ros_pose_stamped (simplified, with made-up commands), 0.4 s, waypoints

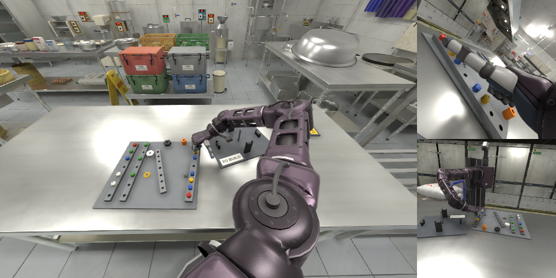R 403 -362 38, 16 29 -94, 45 83 33, 0, tips 103 20 37, 17 32 57, 4 34 54, -8 32 49, -18 32 46. Base. Head -52 44. Camera 101 -68 531, 44 -56 -70, -79 -61 0
pose: {position: {x: 0.4028, y: -0.3620, z: 0.0384}, orientation: {x: 0.243, y: 0.956, z: 0.161, w: 0.042}}
gripper: {position: 0.0000}
thumb: {thumb_x: 0.1032, thumb_y: 0.0205, thumb_z: 0.0369}
index: {index_x: 0.0171, index_y: 0.0317, index_z: 0.0566}
middle: {middle_x: 0.0045, middle_y: 0.0337, middle_z: 0.0537}
ring: {ring_x: -0.0079, ring_y: 0.0320, ring_z: 0.0493}
little: {little_x: -0.0177, little_y: 0.0318, little_z: 0.0459}
base: {forward: 0.0000, left: 0.0000, turn_left: 0.000}
head: {pan: -0.909, tilt: 0.770}

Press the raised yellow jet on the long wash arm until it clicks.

pose: {position: {x: 0.4023, y: -0.3620, z: 0.0217}, orientation: {x: 0.243, y: 0.956, z: 0.161, w: 0.042}}
gripper: {position: 0.0006}
thumb: {thumb_x: 0.1034, thumb_y: 0.0205, thumb_z: 0.0369}
index: {index_x: 0.0170, index_y: 0.0340, index_z: 0.0545}
middle: {middle_x: 0.0045, middle_y: 0.0329, middle_z: 0.0542}
ring: {ring_x: -0.0079, ring_y: 0.0320, ring_z: 0.0491}
little: {little_x: -0.0171, little_y: 0.0319, little_z: 0.0461}
base: {forward: 0.0001, left: 0.0000, turn_left: 0.001}
